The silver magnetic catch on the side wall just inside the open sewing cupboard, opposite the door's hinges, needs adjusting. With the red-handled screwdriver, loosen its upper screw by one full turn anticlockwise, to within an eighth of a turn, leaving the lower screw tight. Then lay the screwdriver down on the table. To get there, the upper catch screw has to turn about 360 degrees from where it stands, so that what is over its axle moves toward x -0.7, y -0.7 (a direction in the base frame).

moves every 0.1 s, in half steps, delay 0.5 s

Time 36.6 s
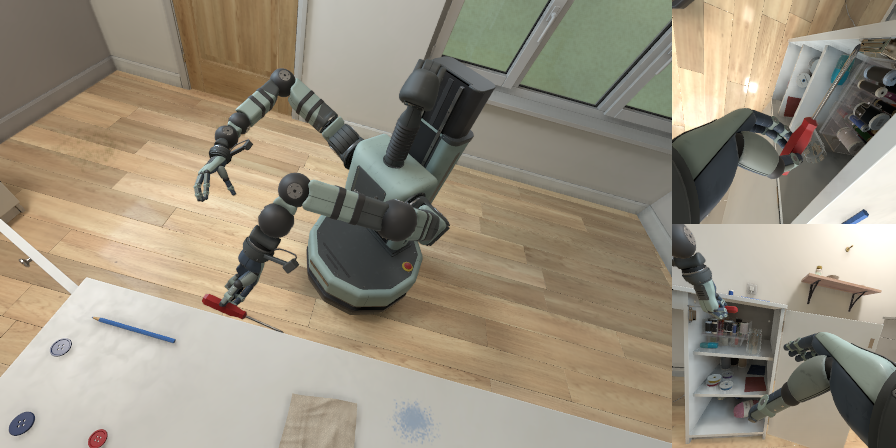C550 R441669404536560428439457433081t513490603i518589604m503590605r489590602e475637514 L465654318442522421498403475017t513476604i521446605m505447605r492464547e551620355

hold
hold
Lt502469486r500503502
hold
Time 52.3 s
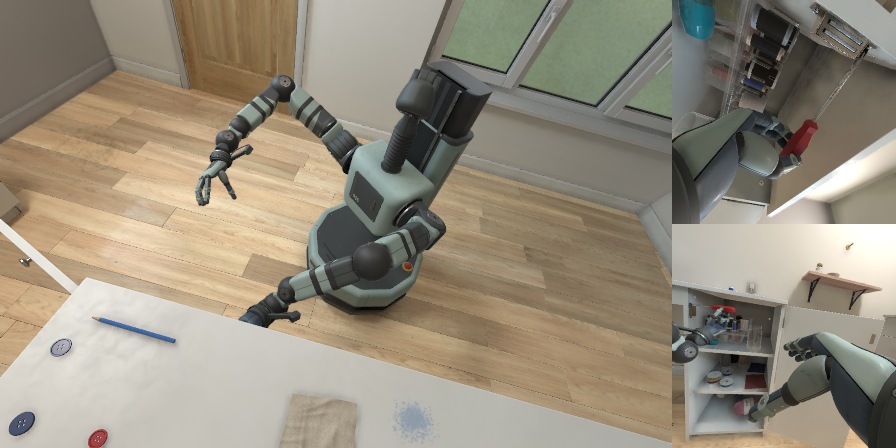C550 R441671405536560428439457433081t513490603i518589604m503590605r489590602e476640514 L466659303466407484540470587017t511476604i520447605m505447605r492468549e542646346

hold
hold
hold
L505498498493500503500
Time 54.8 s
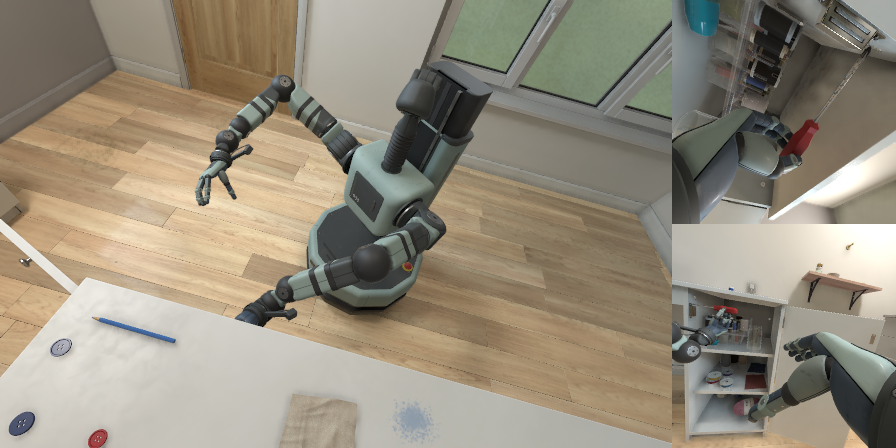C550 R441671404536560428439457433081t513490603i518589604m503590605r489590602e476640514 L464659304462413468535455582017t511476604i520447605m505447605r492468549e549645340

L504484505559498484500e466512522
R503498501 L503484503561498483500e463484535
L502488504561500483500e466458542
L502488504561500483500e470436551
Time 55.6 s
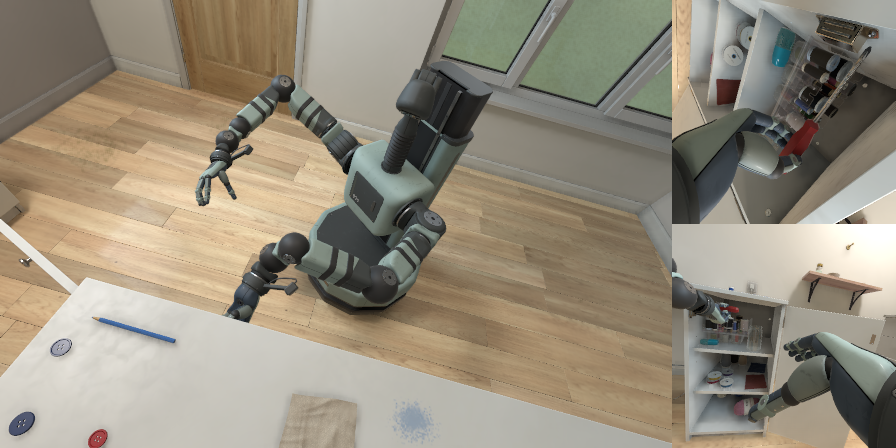C550 R441671404536560428439457433081t513490603i518589604m503590605r489590602e476640514 L463657302450474417514403522017t511476604i520447605m505447605r492468549e548651339

L505496502e486484526
Le492498510
L503498501500500500500
hold
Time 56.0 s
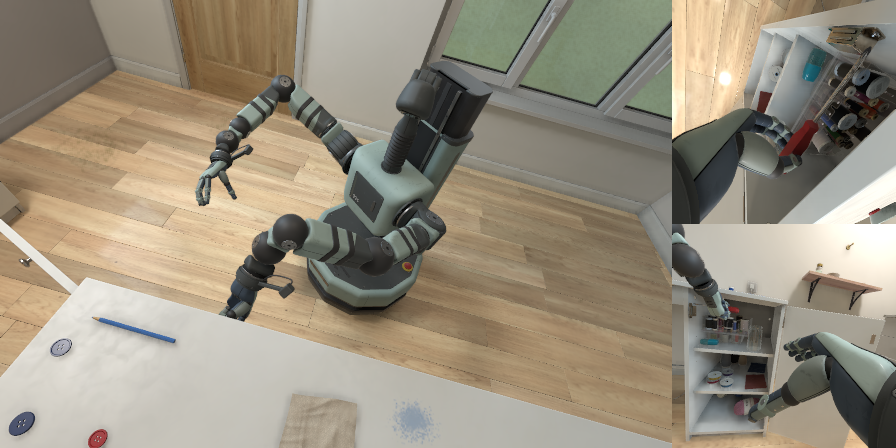C550 R441671404536560428439457433081t513490603i518589604m503590605r489590602e476640514 L464656303448512415503401484017t511476604i520447605m505447605r492468549e543637351

hold
hold
L504500500
hold
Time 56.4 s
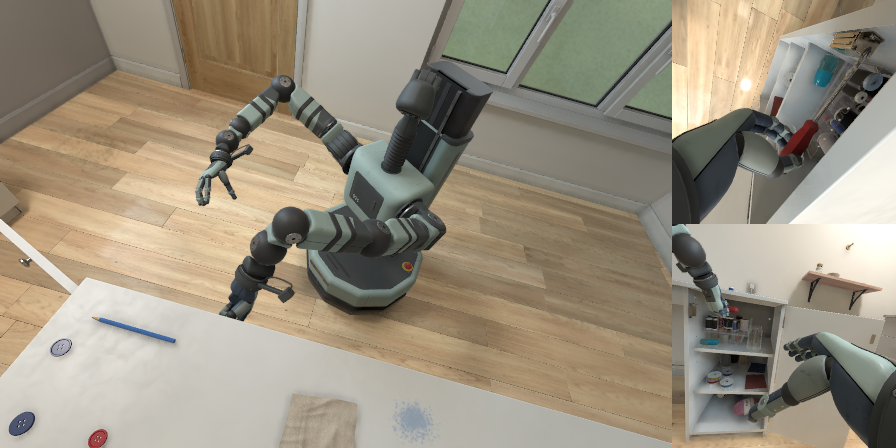C550 R441671404536560428439457433081t513490603i518589604m503590605r489590602e476641514 L464656303447520417501403476017t511476604i520447605m505447605r492468549e542635355

L504502500503498501500
hold
L504500500
L506500499501500502500
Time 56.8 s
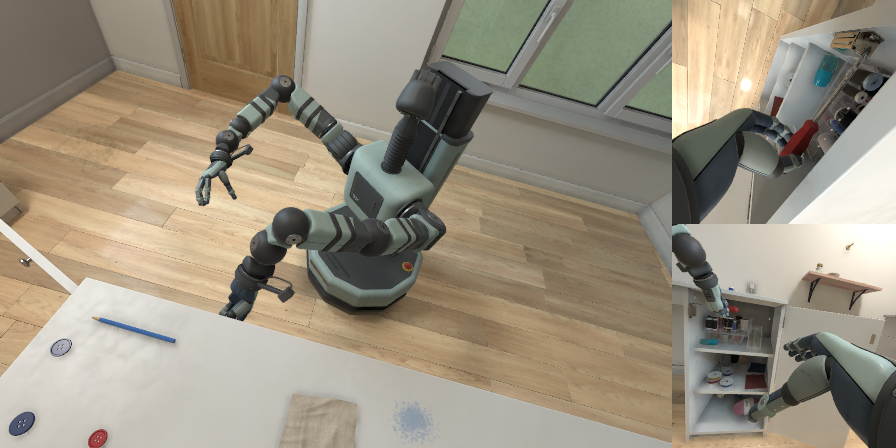C550 R441671404536560428439457433081t513490603i518589604m503590605r489590602e476640514 L464656304447520417500403476017t511476604i520447605m505447605r492468549e542635355

L506500499
L506500499502500499500
hold
L504498500
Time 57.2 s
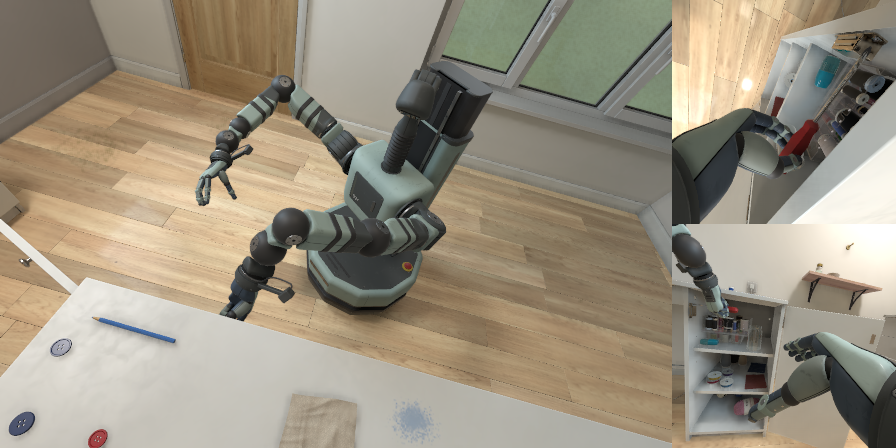C550 R441671404536560428439457433081t513490603i518589604m503590605r489590602e476640514 L464656304448521417501403475017t511476604i520447605m505447605r492468549e542635355

hold
hold
hold
L504500500
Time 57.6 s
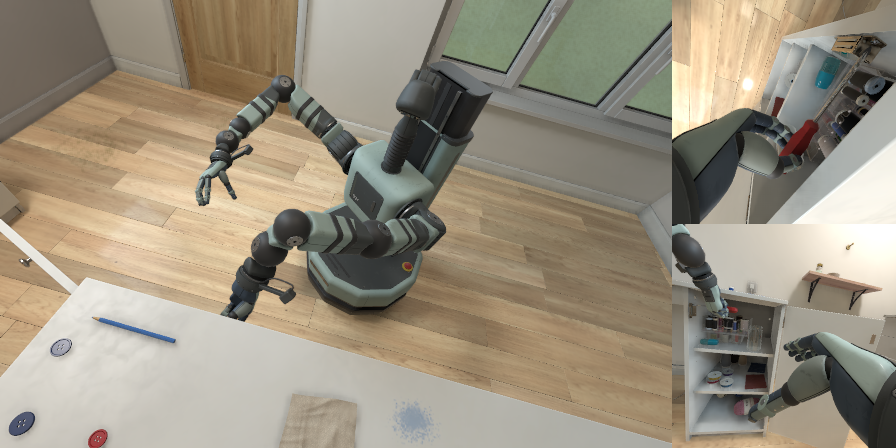C550 R441671404536560428439457433081t513490603i518589604m503590605r489590602e476640514 L465656303448522417501403474017t511476604i520447605m505447605r492468549e542635354

L507500501
L509500500
L508498498501500502500
L508500498
L510500498496498502500
L509500496488496503500e519498478
L506502495483496506500e521498473
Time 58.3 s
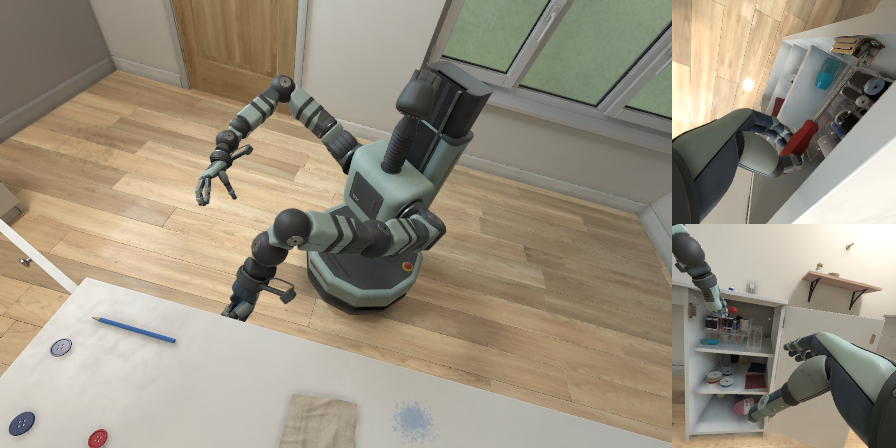C550 R441671404536560428439457433081t513490603i518589604m503590605r489590602e476640514 L465657303448522417501403474017t511476604i520447605m505447605r492468549e543634353

L506502493481496507500e520498477
L506502493480496505500e515500484
L506502495478496506500e511502486
L506502495478498506500
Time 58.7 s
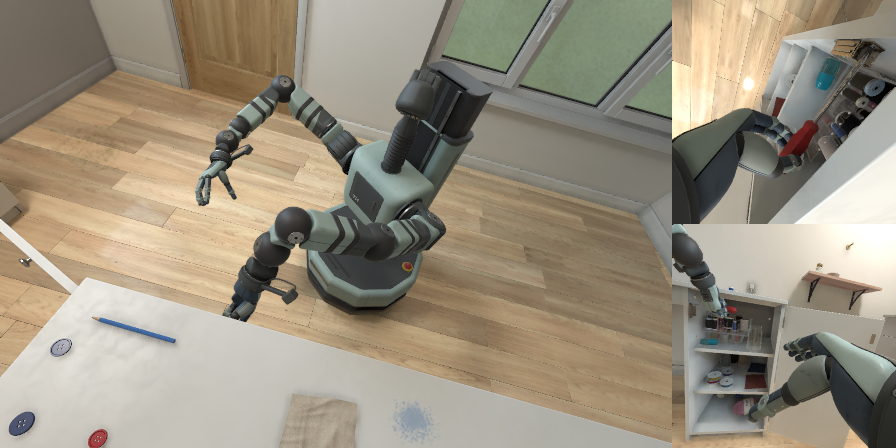C550 R441671405536560428439457433081t513490603i518589604m503590605r489590602e476640514 L466656303448519417502403476017t510476604i520447605m505447605r492468549e546634350

L507502497478498506500
L507502497480498505500
L507502497483498506500
L507500497486500504500
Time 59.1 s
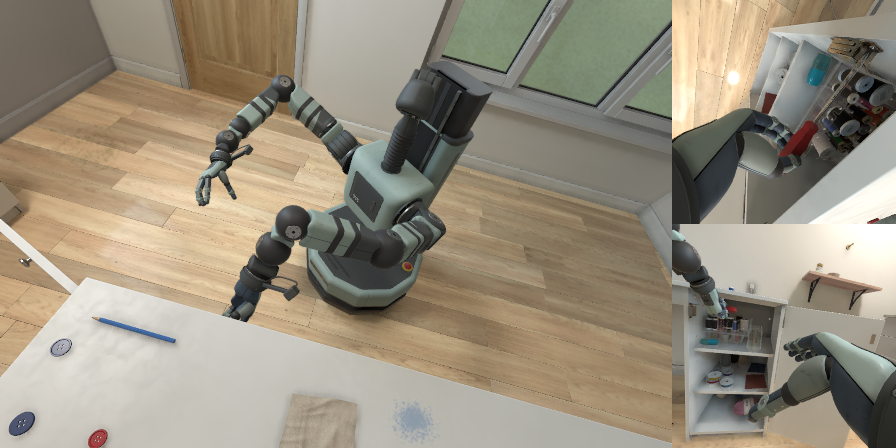C550 R441671404536560428439457433081t513490603i518589604m503590605r489590602e476640514 L465657303449506414506401489017t510476604i520447605m505447605r492468549e549634346

L507500497
hold
hold
hold
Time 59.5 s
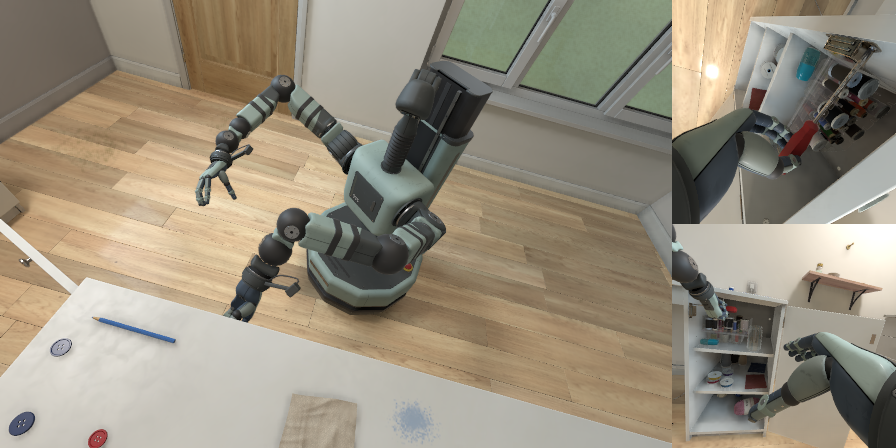C550 R441671404536560428439457433081t513490603i518589604m503590605r489590602e476640514 L465657303450492414510401503017t510476604i520447605m505447605r492468549e551635344

L507496497504498498500
L507494497510498498500
L509494496517498494500
L509494496520500495500
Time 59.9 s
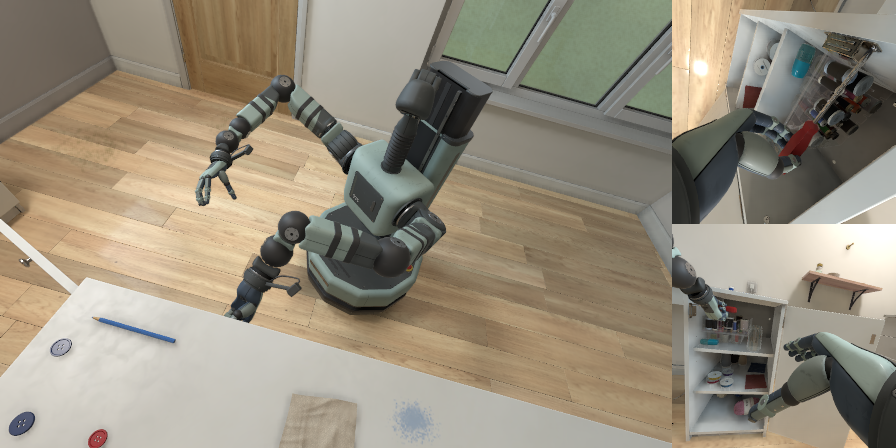C550 R441671404536560428439457433081t513490603i518589604m503590605r489590602e476640514 L465657303450487415512401508017t510476604i520447605m505447605r492468549e552635343

L509494496519500493500
L510494498517500494500
L508494498515500495500
L508494498514500496500
L508496498514500496500
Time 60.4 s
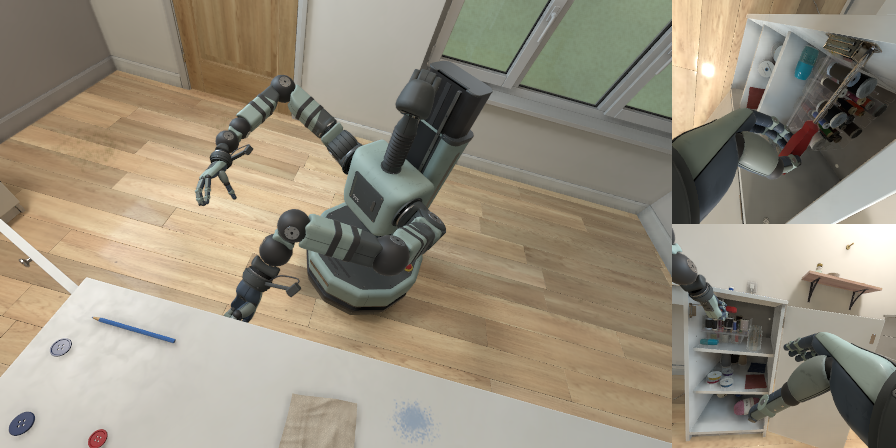C550 R441671404536560428439457433081t513490603i518589604m503590605r489590602e476640514 L466657303450494414510401501017t510476604i520447605m505447605r492468549e551635344

L506496499514500496500e489490520
L508496498512500497500
L506494499508500498500
hold
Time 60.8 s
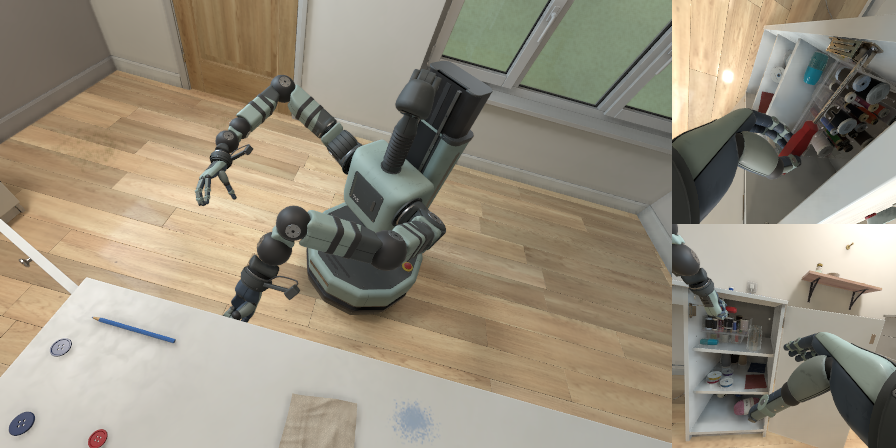C550 R441671404536560428439457433081t513490603i518589604m503590605r489590602e476640514 L466657303449508414506401487017t510476604i520447605m505447605r492468549e549633347

L506498499502500499500
hold
hold
L505498498496498500500
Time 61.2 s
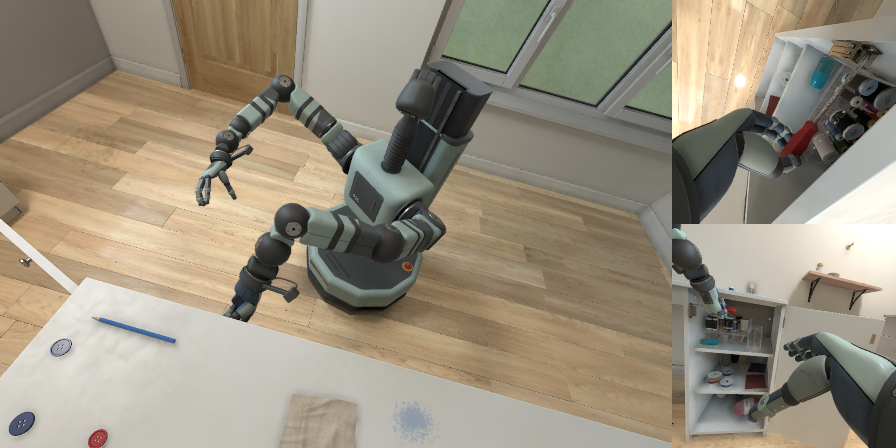C550 R441671404536560428439457433081t513490603i518589604m503590605r489590602e476640514 L466657303448517416503402479017t510476604i520447605m505447605r492468549e548632350

L505498496490498502500
L506500495482498504500
L506502495475496507500
L505504496467496509500
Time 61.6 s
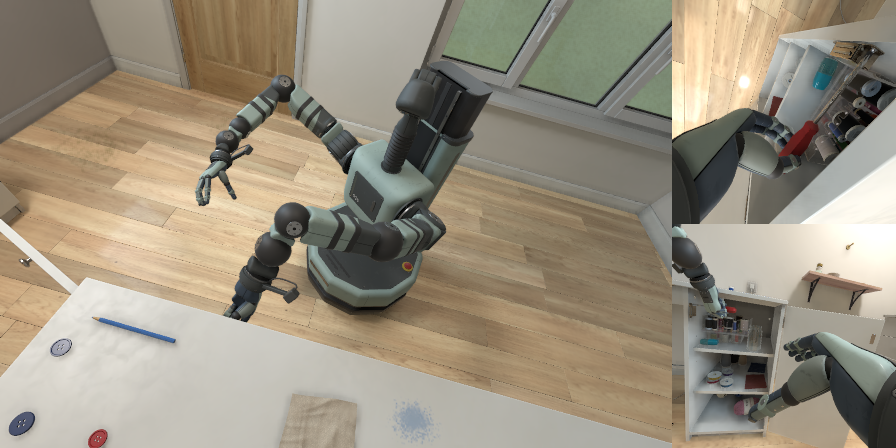C550 R441671404536560428439457433081t513490603i518589604m503590605r489590602e476640514 L466657303448518416503403477017t510476604i520447605m505447605r492468549e547631350

L505504496461498511500
L505504496459498512500
L505506496459498512500
L505506496458500510500
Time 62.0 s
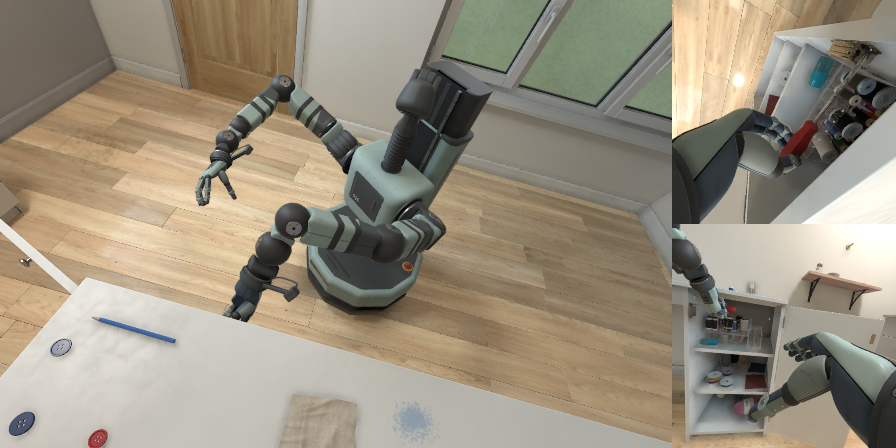C550 R441671404536560428439457433081t513490603i518589604m503590605r489590602e476640514 L466657303449510415505401486017t510476604i520447605m505447605r492468549e550632347

L506506495458500510500
L506504495459500512500
L505506496457500513500e493528490
L505506496457500511500e496538482
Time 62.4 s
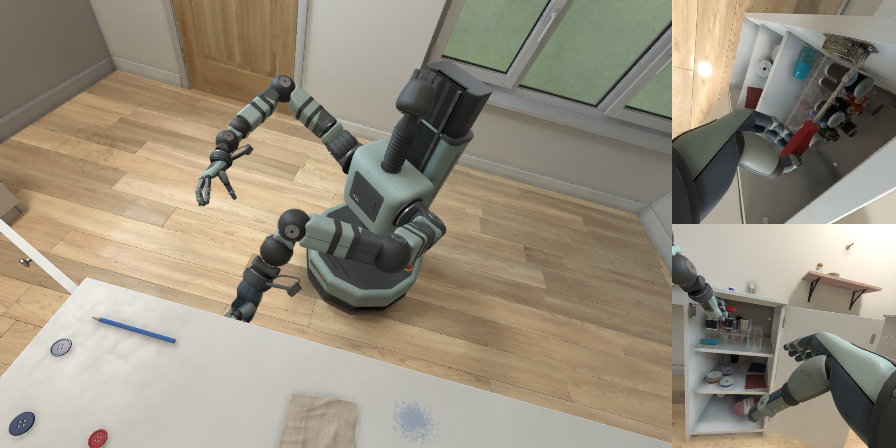C550 R441671404536560428439457433081t513490603i518589604m503590605r489590602e476640514 L466657302450483415513402512017t511477604i520447605m505447605r492468549e552634343

L505506496457500511500e499542478
L505504498457502513500e504532480
L506504499457504513500e503518488
L506504499457504513500e500504500
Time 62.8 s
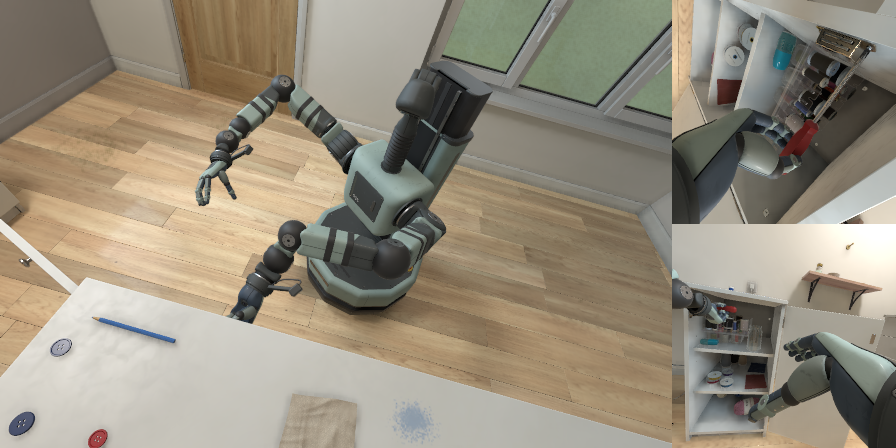C550 R441671404536560428439457433081t513490603i518589604m503590605r489590602e476640514 L466658302452457423520410538017t511477604i520447605m505447605r492468549e552638341

L506502499457504513500
L506502499457504513500e475496522
L506500499458504515500
L506502499458504515500
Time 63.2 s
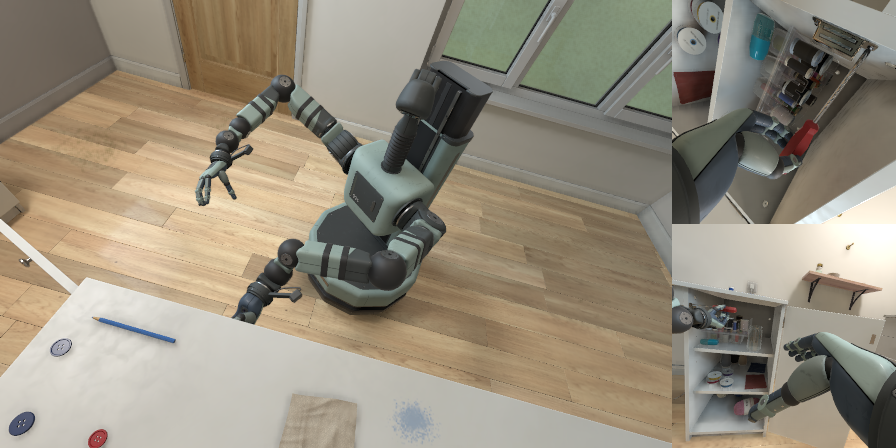C550 R441671404536560428439457433081t513490603i518589604m503590605r489590602e476640514 L466659302456433440528426561017t511477604i520447605m505447605r492468549e552644338

L506500499458506515500
L505500498458506515500
L505498498459504516500
L505500498459504516500
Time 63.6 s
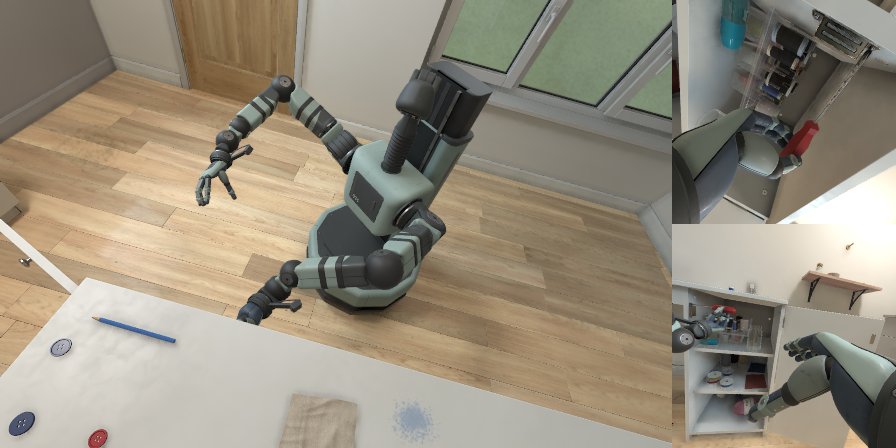C550 R441671404536560428439457433081t513490603i518589604m503590605r489590602e476640514 L466659303461416462535449578017t511477604i520447605m505447605r492468549e548643341

L505498498459504516500
L505498496463502515500
L505498496468502512500
L505498498477502508500
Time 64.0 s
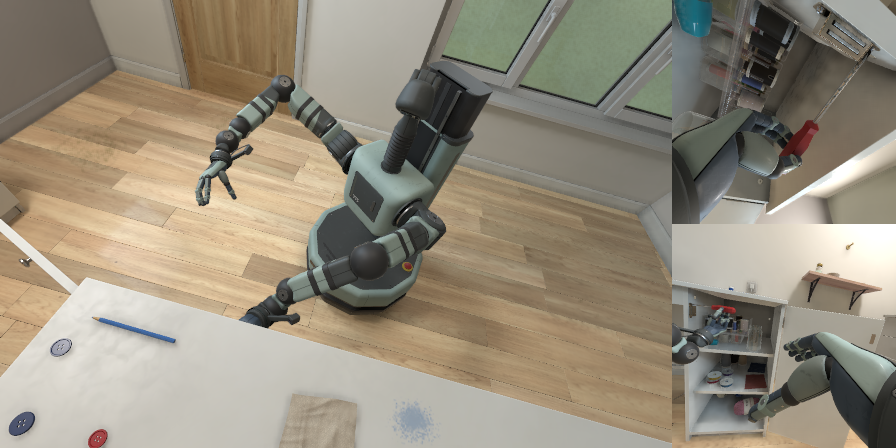C550 R441671404536560428439457433081t513490603i518589604m503590605r489590602e476640514 L466660303469406489542476588017t511477604i520447605m505447605r492468549e540649348

L504496500485500507500
hold
hold
L507496501496500502500
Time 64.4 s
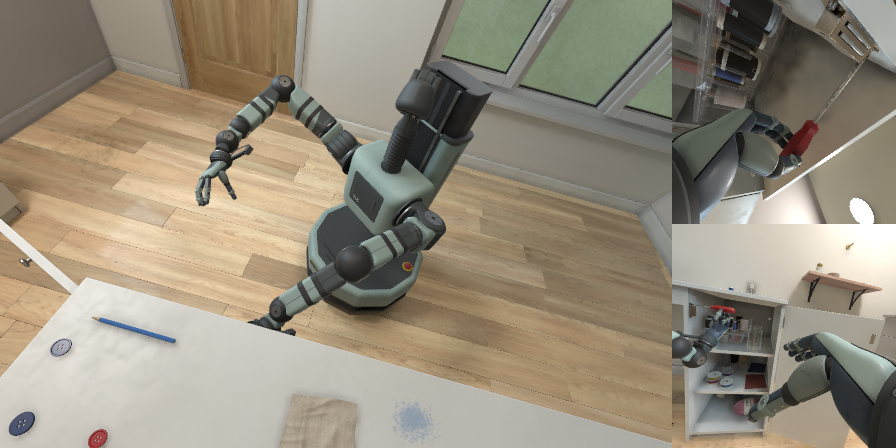C550 R441671404536560428439457433081t513490603i518589604m503590605r489590602e476640514 L466660304479403515545504589017t511477604i520447605m505447605r492468549e535661350

hold
hold
L504494500504500500500e504490498
L503494503510500498500e505476491
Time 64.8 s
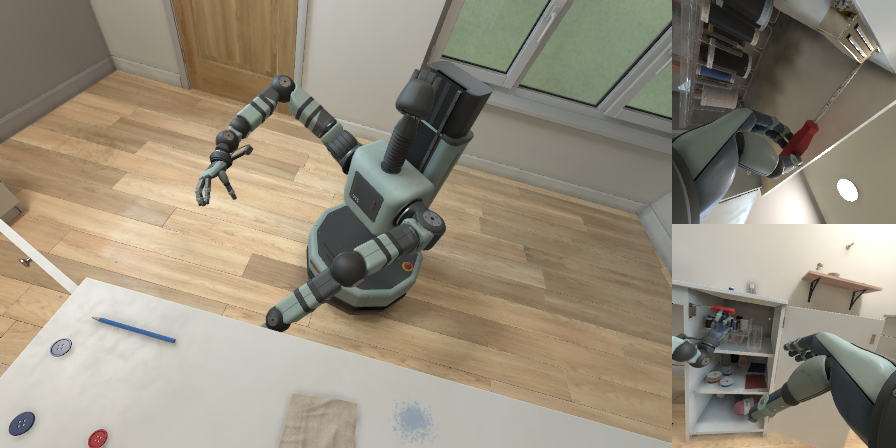C550 R441671404536560428439457433081t513490603i518589604m503590605r489590602e476640514 L466660303482404522545512588017t511477604i520447605m505447605r492468549e535665351

L502494504515500495500
L500496504521498493500
L498496505526498490500
L496496506529498491500
